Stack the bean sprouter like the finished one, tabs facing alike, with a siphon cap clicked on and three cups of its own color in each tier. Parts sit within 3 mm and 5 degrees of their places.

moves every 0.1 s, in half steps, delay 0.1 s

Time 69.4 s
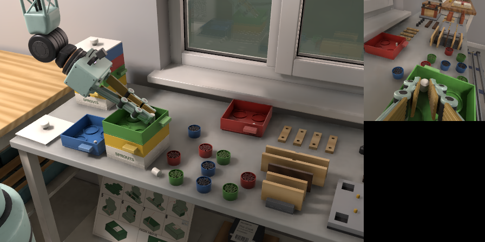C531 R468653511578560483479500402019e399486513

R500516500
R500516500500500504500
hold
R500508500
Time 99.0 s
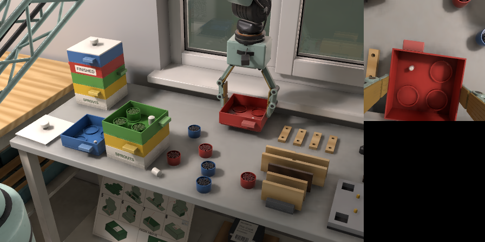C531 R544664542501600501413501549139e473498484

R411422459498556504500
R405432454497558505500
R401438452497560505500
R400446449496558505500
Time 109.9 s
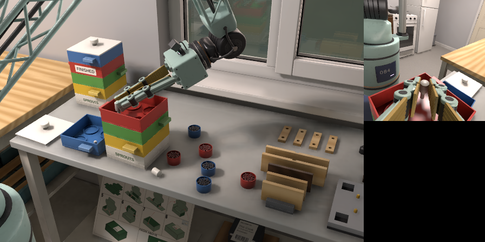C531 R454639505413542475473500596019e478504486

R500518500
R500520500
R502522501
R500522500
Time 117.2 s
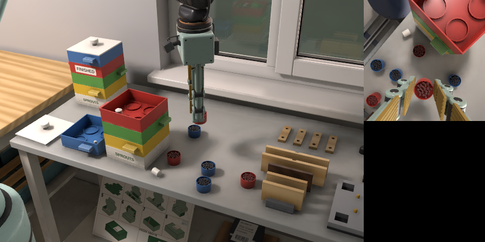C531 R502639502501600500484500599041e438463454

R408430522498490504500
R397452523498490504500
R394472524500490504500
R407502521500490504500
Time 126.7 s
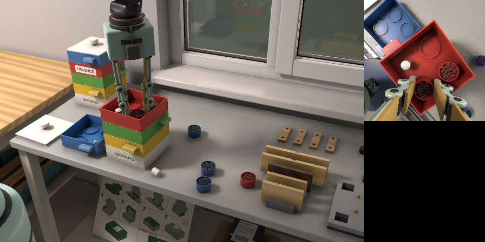C531 R463640498500600500596500527040e420456451

hold
hold
R500500500500500500510
R500500500500500500506
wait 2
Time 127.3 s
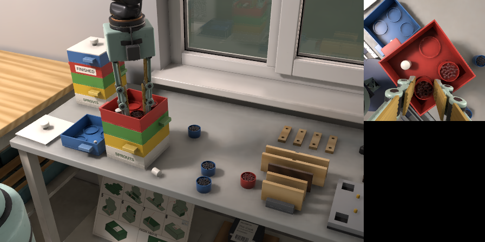C531 R463640498500600500596500527047e420456451

hold
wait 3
R500468500
R506440496
R537444482502492501500
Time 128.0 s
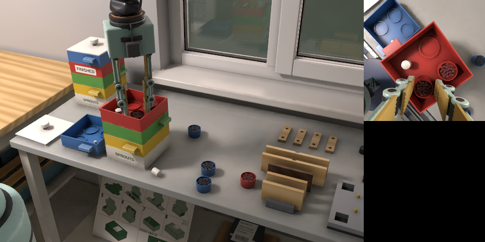C531 R464633497500600500596500527047e416454446

R578476470500482500503
R603500458499478502500
R608514453498476499500
R610526452498476499500
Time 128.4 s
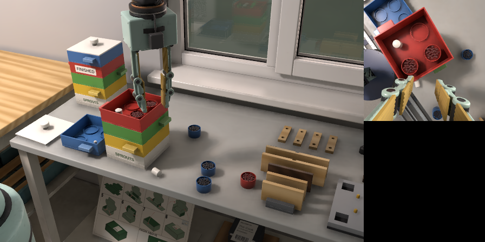C531 R483632489498600501591501542050e425455443

R608532453497476497500
R608538453498476495500
R604542456498476495500
R602546455498476495500
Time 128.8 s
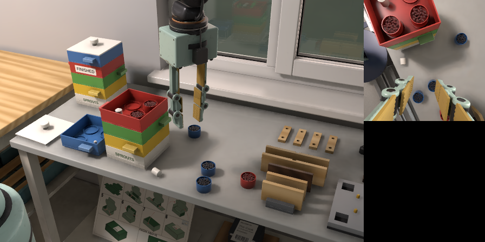C531 R505639480497600502582501557050e443462443

R602552455498476495500
R600556456498476495500
R596562459496476494500
R589570460496476494500
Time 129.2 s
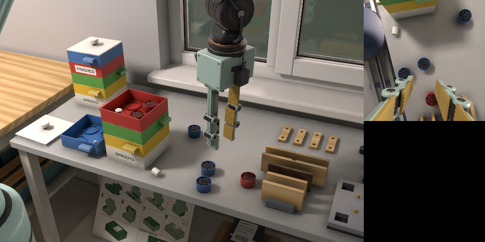C531 R526650471497600501570501571050e463472442

R583576463498476495500
R566574471500480496500
R547564480499484493500
R523538489499490493500
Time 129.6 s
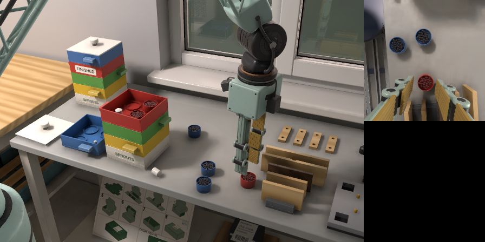C531 R540666464497600501559501581050e479484442

R508514497
hold
hold
hold
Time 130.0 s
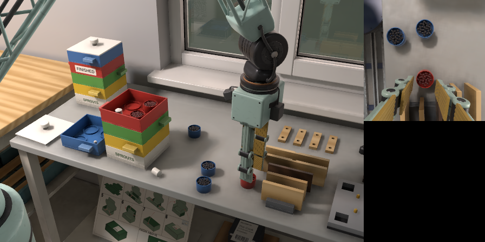C531 R541667464499600500557500582050e480484442

R500512500
R500524500
R502528501
R500522500
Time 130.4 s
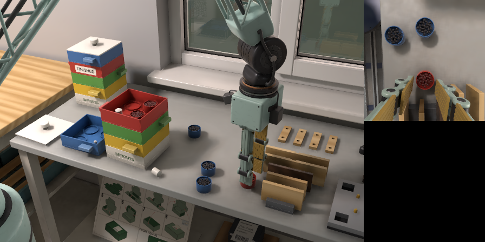C531 R541671464500600500557500582050e483487443

R500514500
R500510500
hold
hold
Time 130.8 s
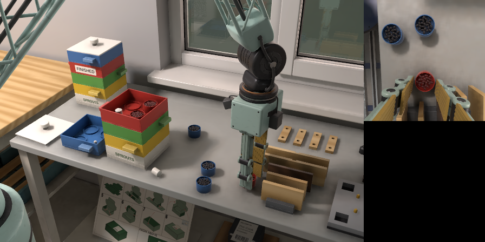C531 R541674464500600500557500582050e484488444

R500500500500500500487
R500500500
hold
hold
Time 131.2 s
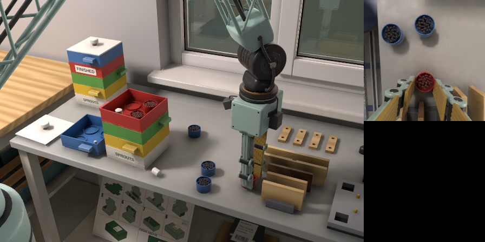C531 R541674464500600500557500582041e484488444

hold
hold
R500480500
R497458503500502500500
R479428512500508500500
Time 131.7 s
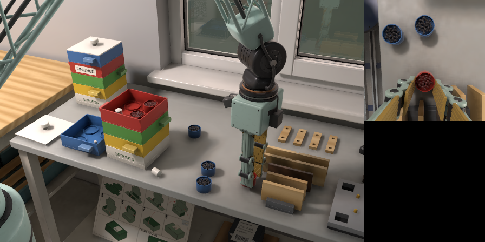C531 R541669464500600500558500581041e481485443

R457410526500516500500
R436404539499520502500
R423412548499522502500
R413424555500522504500
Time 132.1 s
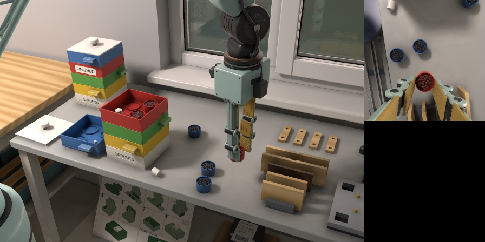C531 R529650472502600500569499573041e462472443

R407428558500522504500
R403438561502522505500
R401442562502522505500
R400448564502522505500
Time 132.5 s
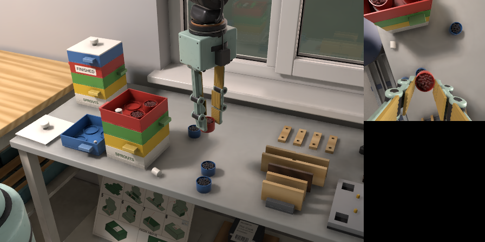C531 R508636484502600500580498560041e441462445

R397452565502522505500
R395458566502522505500
R394462568502522505500
R392466567502522505500
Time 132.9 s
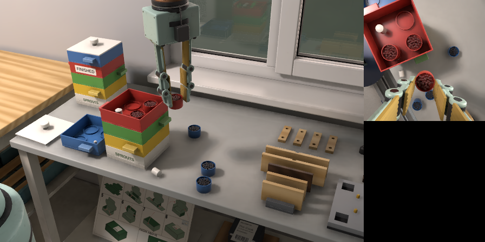C531 R486626498502600499589498546041e424456446

R391468569504522506500
R391476569504522506500
R397490565504520506500
R425522547504516506500
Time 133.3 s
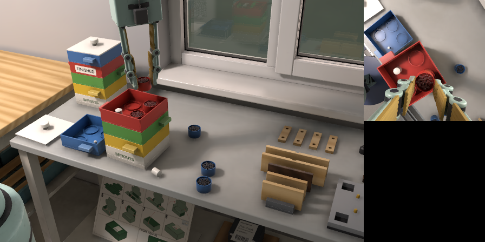C531 R464621512503600499595498531041e411453447

R460548525
R486542511504504506500
R497516503502502505500
hold
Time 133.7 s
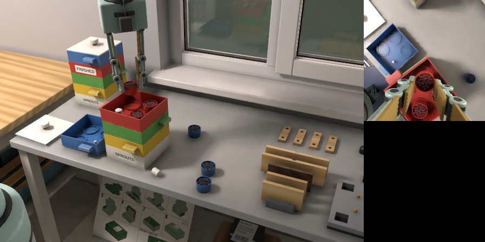C531 R458628516500600500596500527041e413455453

hold
R500518500
R500536500
R502546501
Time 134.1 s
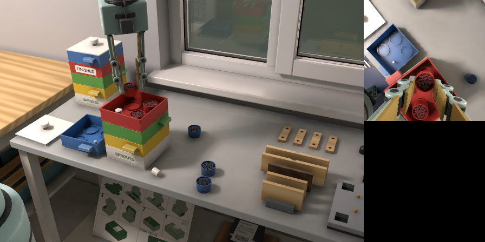C531 R458632516499600500596501527041e415456455

R500540500
R500532500
R500522500
R500514500
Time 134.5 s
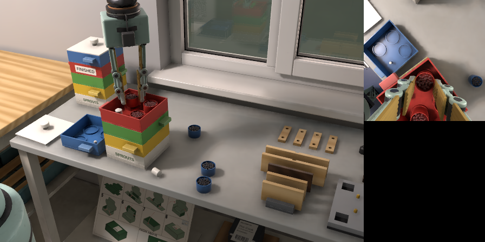C531 R458639516499600500596500527041e418459460

R500508500
R500506500
R500502500
hold
hold
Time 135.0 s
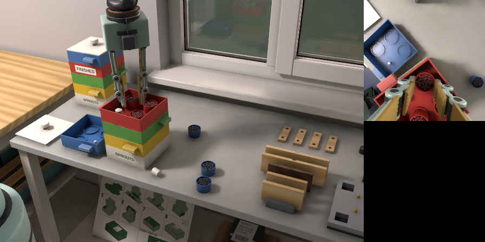C531 R458640516500600500596500527041e419459461

R500500500500500500510
R500500500500500500506
hold
hold
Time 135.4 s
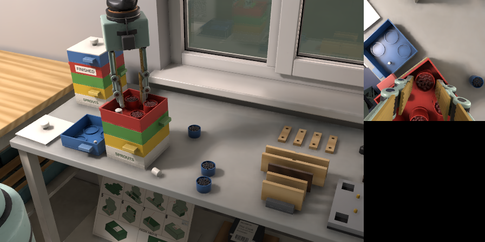C531 R458640516500600500596500527047e419459461

hold
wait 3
R500468500
R493438501500496500500
R455434506500476500500
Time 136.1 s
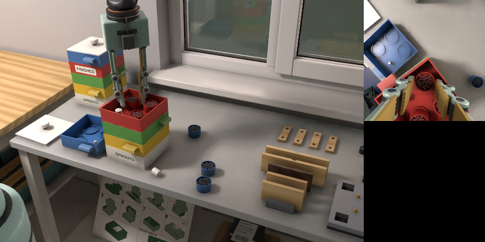C531 R458636516500600500596500527047e415456456

R416458519500454500528
R389494526498442499500
R383528525499438502540
R392566525498438504540
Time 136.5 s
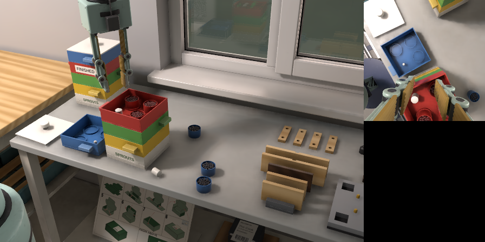C531 R440630520502600500582499558051e403454455

R408588519500442504540
R431610516502446505540
R452620509502454505540
R474612503502468505540
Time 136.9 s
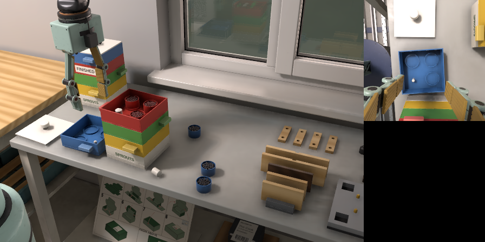C531 R423649524502600499551500586107e403462476

R489592499502484505536
R499554497503494503500
hold
hold
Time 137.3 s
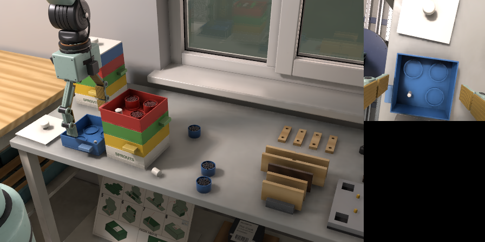C531 R421666524500600500541500591150e408469488

hold
hold
hold
R500516500
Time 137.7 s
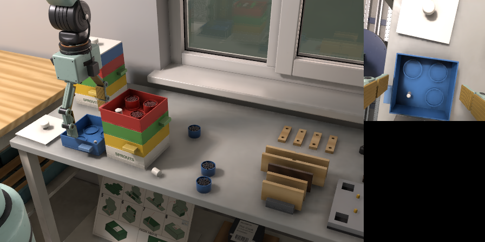C531 R421665524500600500541500591150e408469488

R499532497
R500536500
R500528500
R500518500
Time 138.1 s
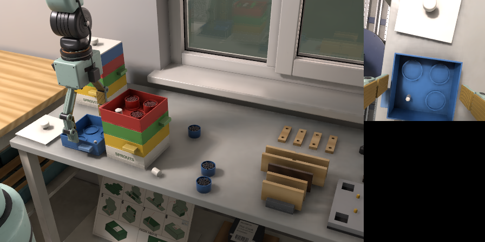C531 R420671524500600500541500591150e410474494

R500512500
R500504500500500500500
R500502500
R500498500500500500485
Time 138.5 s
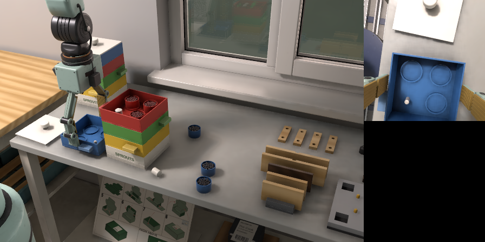C531 R420673524500600500541500591150e411475496

R500500500
hold
hold
hold
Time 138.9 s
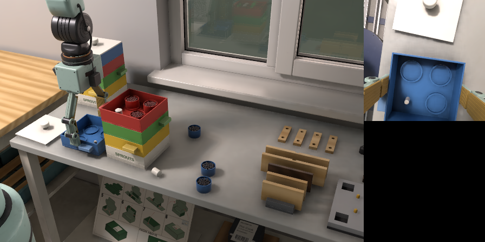C531 R420673524500600500541500591139e411475496

R500500500
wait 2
R500480500
R500456500
R498424504
R497402507
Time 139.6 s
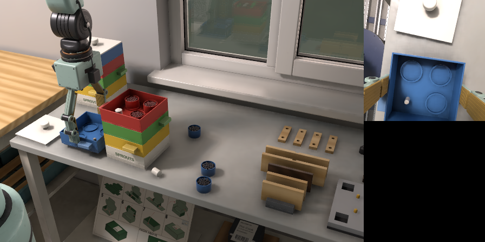C531 R420667524500600500541500591139e408469487

R496386509497498501500
R497384512
R498384510500496500500
R504384506500494500500
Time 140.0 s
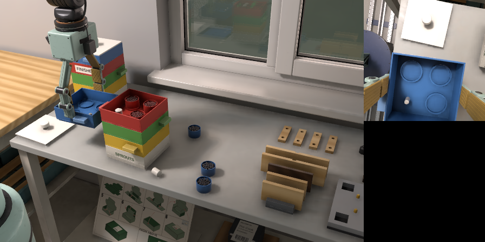C531 R420643526500600500540500592139e399457465

R522390495
R545402483499498502500
R572428467499502502500
R593460457498506499500
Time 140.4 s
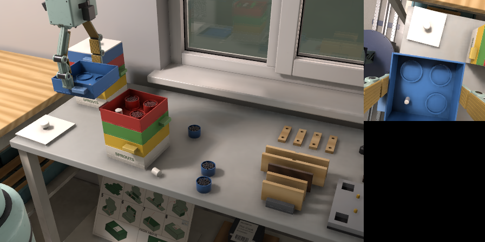C531 R426620524499600501537500593139e397450446

R605494449499510497500
R606514448498512495500
R606530448496512494500
R600536450496510494500
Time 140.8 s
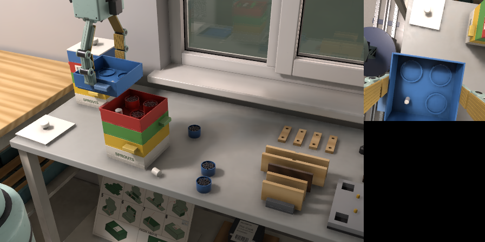C531 R448619513497600502544500590139e405451444

R587538454496508494500
R568532463
R538520480496502494500
R514508493
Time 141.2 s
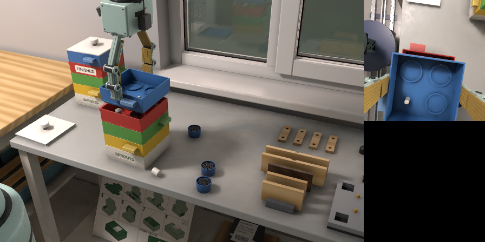C531 R464626505498600501548500588139e414453446

hold
hold
hold
hold
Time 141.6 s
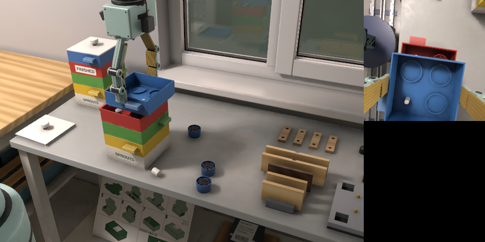C531 R465627504500600500548500588139e414453446

R485502509
R471504515
R470508517500500500500
R481508513
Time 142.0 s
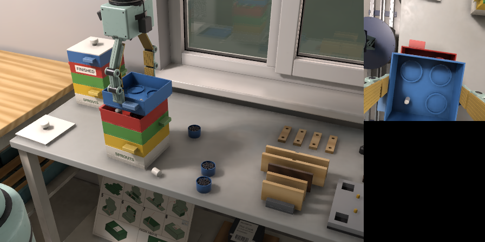C531 R461628506500600500548500588139e412453448

R490508507
R497508503
R500508500
R500508500
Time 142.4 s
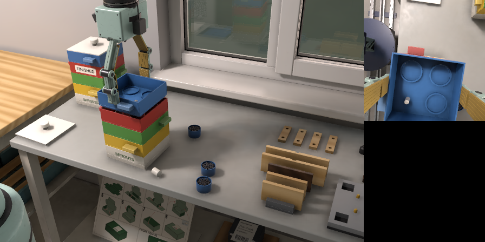C531 R459630508500600500548500588139e413454449

R498508499
R500508500
R500506500
R500504500
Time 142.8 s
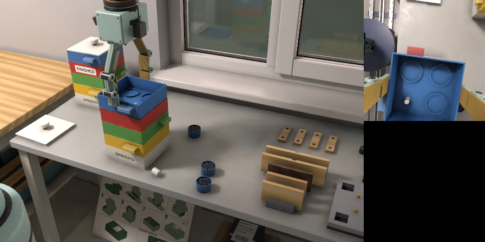C531 R459632508500600500548500588139e414454450

hold
hold
R500502500500500500510
hold
hold
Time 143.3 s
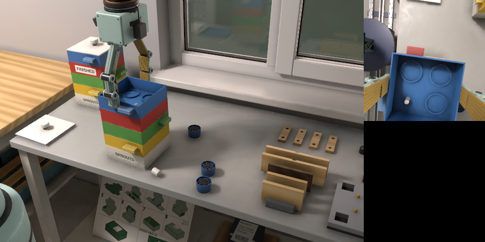C531 R459632508500600500548500588140e414454451

hold
hold
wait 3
R500470500
R503444495501502503472
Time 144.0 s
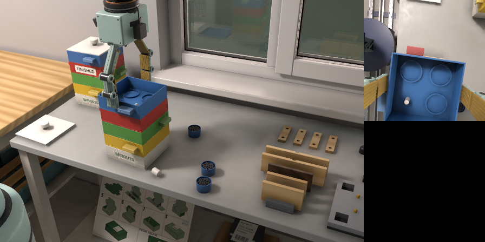C531 R459632508500600500548500588150e413454449

R515440472506504507500
R533458453510504511500
R539470439513506515460
R540480437514508513470
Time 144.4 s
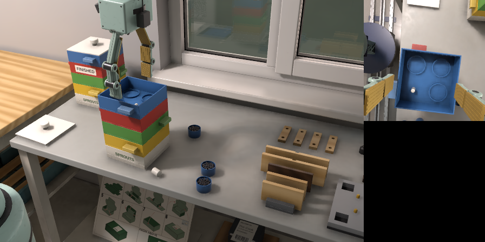C531 R463620501494600506551498586117e411451437

R540490437514510513500
R539496439511510514471
R539510443511510514500
R536528446512508517500
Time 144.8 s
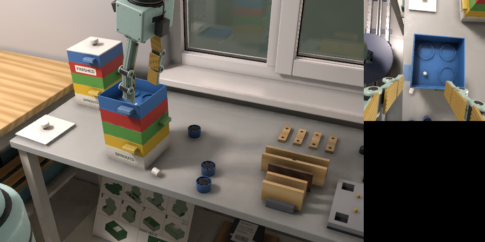C531 R472618488484597518557494582078e418451429

R534536445512508517467
R530548454514508517500
R522564462517508521500
R521578470519508522488
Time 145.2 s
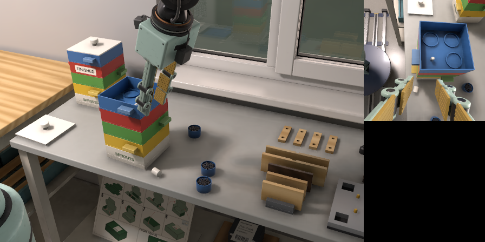C531 R478627477472591532563492577038e439457427

R515578478519506520500
R508574488519506516500
R505574494519506516500
R501578494513504515500
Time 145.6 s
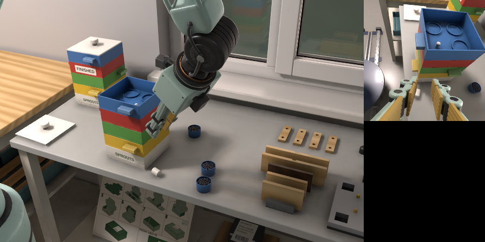C531 R481643473461579547568490573031e468472424

R502588496504502515500
R500594500499502517500
R500592500495502515500
R500572500495500511500
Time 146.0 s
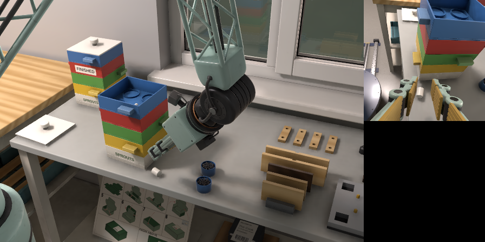C531 R481663473451571551570496572031e492491425

R498538499
hold
hold
hold
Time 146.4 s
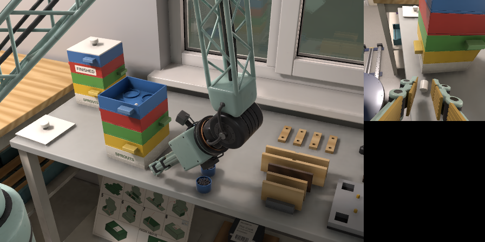C531 R481670472449570550570500572031e497496426

R497512503
R494526508500502500500
R493528510500502500500
R493522506
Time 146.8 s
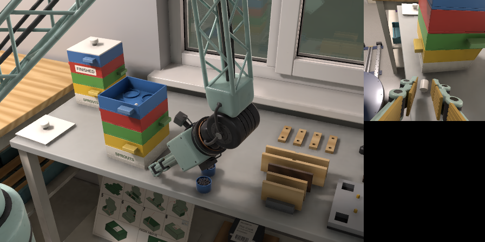C531 R480673474449570550570500571031e499499428

R495516502
R498510504498502499500
R499502502
hold
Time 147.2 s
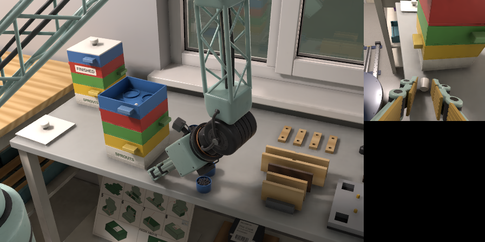C531 R480676474450571550571500571031e500500429

hold
R500500500501500498469
hold
R500500500500500500500
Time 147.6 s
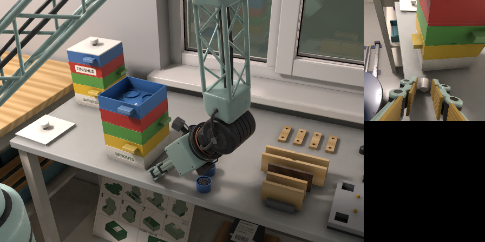C531 R480676474451571550571500571031e500500428

hold
hold
hold
hold
